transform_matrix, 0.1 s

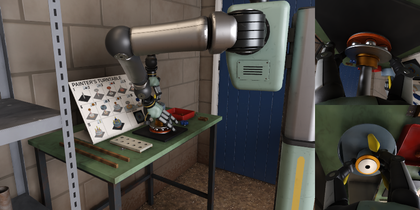R 672 -367 92, -1 0 -100, -100 1 1, 50, tips 0 -35 144, 23 18 146, 0 33 147, -23 28 147. L 480 -73 41, -8 -56 -82, 100 -5 -7, 98, tips 0 59 145, 23 -82 144, 0 -57 147, -23 -82 144. Base. Camera -15 979 425, 42 -87 -24, -90 -43 -1
right matrix: -0.006 -1.000 -0.008 0.672 -1.000 0.006 0.005 -0.367 -0.005 0.008 -1.000 0.092; gripper: 0.050; thumb: 0.000 -0.035 0.144; index: 0.023 0.018 0.146; middle: 0.000 0.033 0.147; ring: -0.023 0.028 0.147
left matrix: 0.000 0.997 -0.082 0.480 0.826 -0.046 -0.562 -0.073 -0.564 -0.068 -0.823 0.041; gripper: 0.098; thumb: 0.000 0.059 0.145; index: 0.023 -0.082 0.144; middle: 0.000 -0.057 0.147; ring: -0.023 -0.082 0.144
base: 0.000 0.000 0.000

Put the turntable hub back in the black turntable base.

right matrix: -0.006 -1.000 -0.006 0.665 -1.000 0.006 0.007 -0.366 -0.006 0.006 -1.000 0.122; gripper: 0.035; thumb: 0.000 0.002 0.131; index: 0.023 -0.001 0.139; middle: 0.000 0.012 0.141; ring: -0.023 0.006 0.141
left matrix: 0.002 0.997 -0.080 0.479 0.824 -0.047 -0.564 -0.074 -0.566 -0.065 -0.822 0.041; gripper: 0.083; thumb: 0.000 0.052 0.146; index: 0.023 -0.083 0.143; middle: 0.000 -0.046 0.148; ring: -0.023 -0.083 0.143
